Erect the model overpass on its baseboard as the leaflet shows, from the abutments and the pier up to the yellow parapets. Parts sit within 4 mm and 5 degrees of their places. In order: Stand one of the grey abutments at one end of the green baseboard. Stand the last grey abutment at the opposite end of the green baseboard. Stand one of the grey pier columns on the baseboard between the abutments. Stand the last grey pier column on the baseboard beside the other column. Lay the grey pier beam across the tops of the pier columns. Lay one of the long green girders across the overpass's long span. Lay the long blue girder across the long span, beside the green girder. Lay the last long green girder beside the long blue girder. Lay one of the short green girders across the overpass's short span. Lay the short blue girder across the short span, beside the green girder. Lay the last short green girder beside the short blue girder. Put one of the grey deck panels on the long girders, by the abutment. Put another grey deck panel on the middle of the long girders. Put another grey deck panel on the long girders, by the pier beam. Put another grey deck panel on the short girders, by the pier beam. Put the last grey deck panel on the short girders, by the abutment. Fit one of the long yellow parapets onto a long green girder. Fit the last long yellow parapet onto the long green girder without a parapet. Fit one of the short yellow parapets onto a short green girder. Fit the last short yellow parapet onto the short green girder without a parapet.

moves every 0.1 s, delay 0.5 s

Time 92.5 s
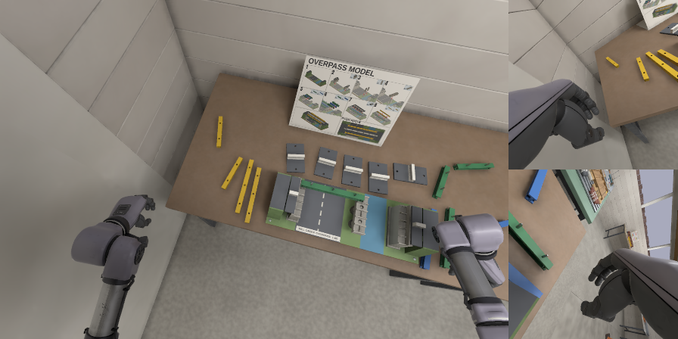C569 R666698239481587454593500462038t515520624i523573625m505574625r489540566l473538560e623629196 L424684284500600500500500400024t515473624i522434625m505434625r489460566l473462559e421645177 E500569

B550486500
B540489500
B527492500
B514495500
hold
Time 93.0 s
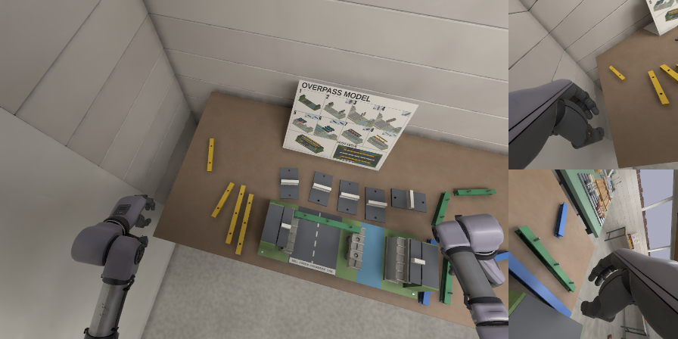C569 R655695241481587454593500462038t515520624i523573625m505574625r489540566l473538560e611626196 L413681285500600500500500400024t515473624i522434625m505434625r489460566l473462559e410642176 E500569

hold
hold
hold
hold
hold
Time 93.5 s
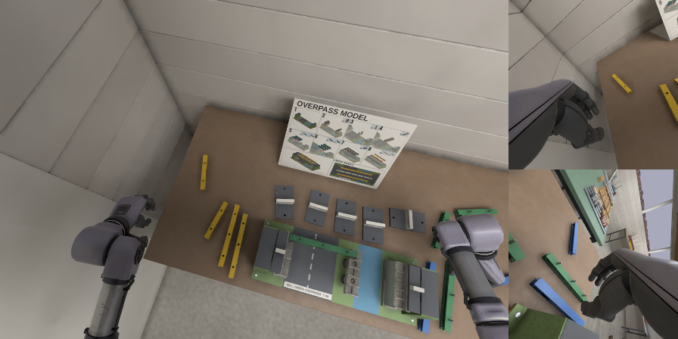C569 R663697240482587453593500464038t515520624i523573625m505574625r489540566l473538560e621628198 L421683281500600500501500400024t515473624i522434625m505434625r489460566l473462559e420644175 E500569

R500512500
R500525501
R499538502
R500545502
R499542502
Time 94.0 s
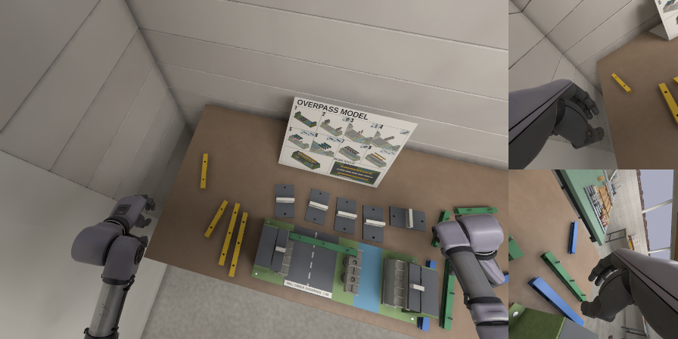C569 R654695238481587454592500462038t515520624i523573625m505574625r489540566l473538560e611625197 L412681283500600500500500400024t515473624i522434625m505434625r489460566l473462559e409641178 E500569

R499533501
R500517501
hold
hold
hold
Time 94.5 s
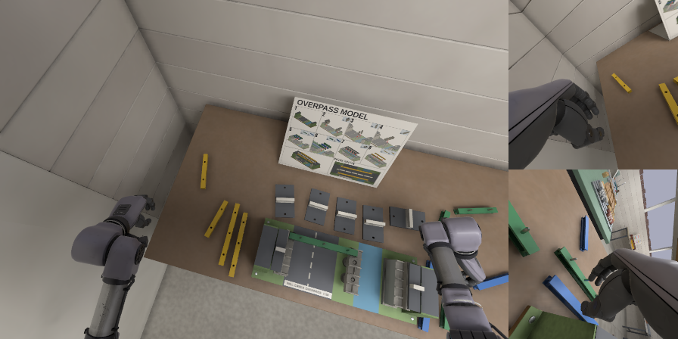C569 R654711239480586453592500462038t515520624i523573625m505574625r489540566l473538560e602634205 L412681283500600500500500400024t515473624i522434625m505434625r489460566l473462559e410641178 E500569

hold
hold
hold
R499500499
hold
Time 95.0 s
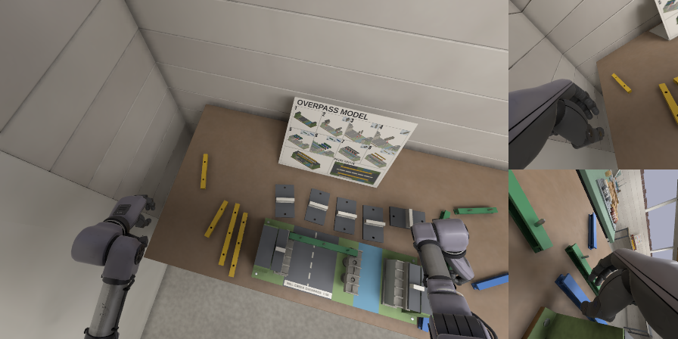C569 R654718239481586454592500462038t515520624i523573625m505574625r489540566l473538560e597637212 L412681283500600500500500400024t515473624i522434625m505434625r489460566l473462559e410641178 E500569

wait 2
R500507500m500498500
R499513499t500504501i500496501m500495500
R498517499m500495500
R499516500t500504500i500496500m500495500
R501514500t500506500i499494500m500495500
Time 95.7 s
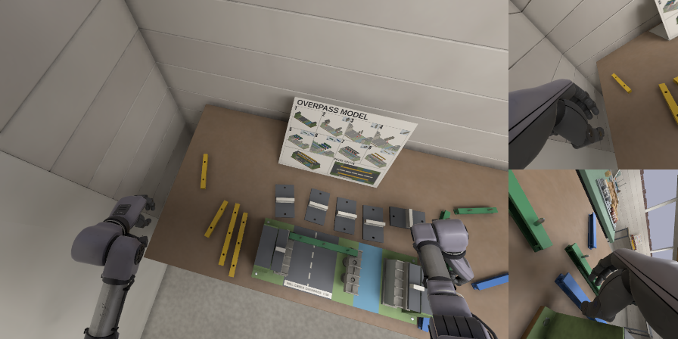C569 R654718239481587454592500462038t515520624i523573625m505574625r489540566l473538560e597637211 L412681283500600500500500400024t515473624i522434625m505434625r489460566l473462559e409641178 E500569

R500511500t500506500i499494500m500495500
R500506500m500495500
Rt500505500i499494500m500495500
Rt500505500i499494500m500495500
Rt500506500i499493500m500494500
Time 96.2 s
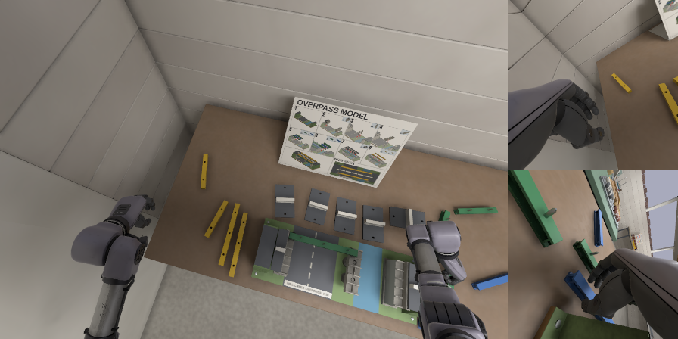C569 R654725238481586454592500462029t515524625i522569625m505568625r489540566l473538560e594639217 L412681283500600500500500400024t515473624i522434625m505434625r489460566l473462559e410641178 E500569

Rt500501499i499493499m500500499
Rt500500499i499493499
R500499500t501509498i500497499m500495498
R500497500t502519495i500495498m500491497r500500497l500500498
R500490500t503526491i499492496m500488496
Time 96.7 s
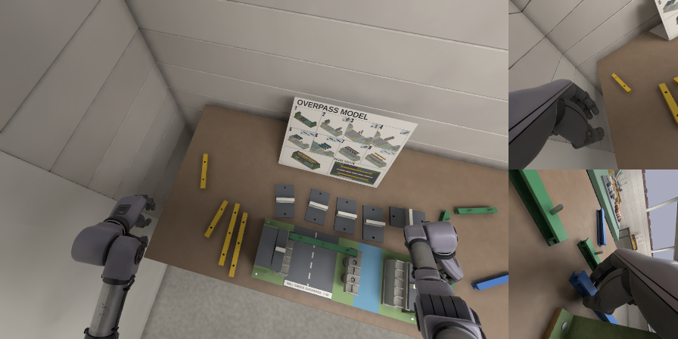C569 R654727238481587454593500462016t515530625i522560626m505562626r489540566l473538560e592639221 L412681283500600500500500400024t515473624i522434625m505434625r489460566l473462559e409641178 E500569

R501482500t502525491i499489496m500488495r500500497l500500497
R501471500i499489496m500487495r500500497
R500462500t502520493m500486494r500500497l500500498
R500457500l500500498
R500458500m500486493r500500497l500500498
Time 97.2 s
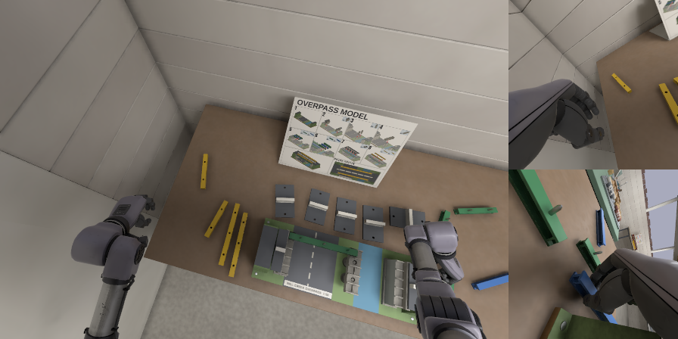C569 R654726238481586454592500462012t515532625i521557626m505561626r489540565l473538559e593639220 L412681283500600500500500400024t515473624i522434625m505434625r489460566l473462559e409641178 E500569

R500465500
R500475500m500486493r500501497l500501498
R500486500
hold
Ri499491497r500501498l500501498
